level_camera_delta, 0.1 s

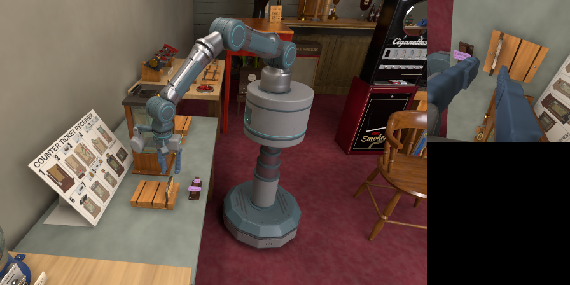R -170 598 778, -1 100 1, -100 -1 7, 35. Base. Camera 743, 1 52 85, 100 -2 0

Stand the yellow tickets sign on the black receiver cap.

R497516495498502500500 B500500500
